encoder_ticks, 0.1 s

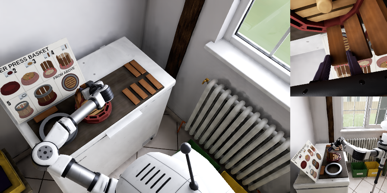R joints -41 104 89 112 129 80 94, 849 -103 133, 78 12 -61, -14 99 1, 37. Torso joints 569. Base. Camera 109 158 1167, 42 -40 -82, -57 -82 11
1587,3236,3060,3325,3511,2954,3112,37,569,0,0,2048

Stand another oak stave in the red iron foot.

1586,3236,3059,3327,3510,2954,3111,52,569,0,0,2048
